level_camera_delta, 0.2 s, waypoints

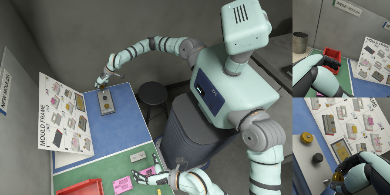R -236 781 641, -13 99 10, -82 -4 -57, 20, tips 13 24 104, 20 55 105, 6 58 105. L 21 654 159, -49 44 75, 79 -15 60, 81, tips 13 10 103, 18 -89 104, 3 -89 105. Base. Camera 1682, 4 81 59, 100 -4 0

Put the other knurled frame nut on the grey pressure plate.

R499511498504498502485t501514496i499494498m500492497 L500500500500500500500 B500500500
